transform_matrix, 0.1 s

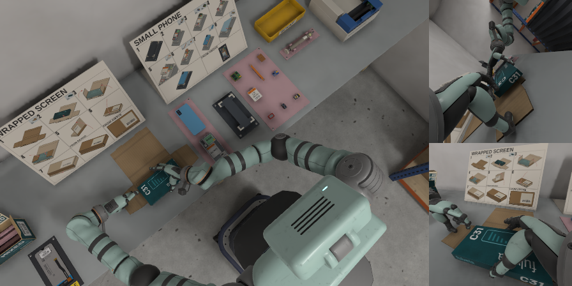R 500 169 823, 6 70 -71, 99 -11 -3, 81, tips -3 -2 102, 20 105 96, 3 91 104. L 534 286 799, -3 -47 -88, 5 88 -47, 34, tips 12 -8 94, 13 -72 95, 5 -36 62. Base. Camera 247 136 1984, 19 -17 -97, -69 -72 0
right matrix: 0.102 0.993 0.058 0.500 0.702 -0.113 0.703 0.169 0.705 -0.031 -0.709 0.823; gripper: 0.081; thumb: -0.003 -0.002 0.102; index: 0.020 0.105 0.096; middle: 0.003 0.091 0.104
left matrix: -0.998 0.053 -0.028 0.534 0.060 0.882 -0.468 0.286 0.000 -0.468 -0.884 0.799; gripper: 0.034; thumb: 0.012 -0.008 0.094; index: 0.013 -0.072 0.095; middle: 0.005 -0.036 0.062
base: 0.000 0.000 0.000

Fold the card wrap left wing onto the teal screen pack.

right matrix: 0.103 0.993 0.058 0.500 0.703 -0.113 0.702 0.169 0.704 -0.032 -0.709 0.823; gripper: 0.072; thumb: -0.002 0.011 0.103; index: 0.020 0.106 0.096; middle: 0.003 0.076 0.105
left matrix: -0.998 0.052 -0.031 0.534 0.060 0.882 -0.467 0.286 0.003 -0.468 -0.884 0.797; gripper: 0.035; thumb: 0.013 -0.007 0.094
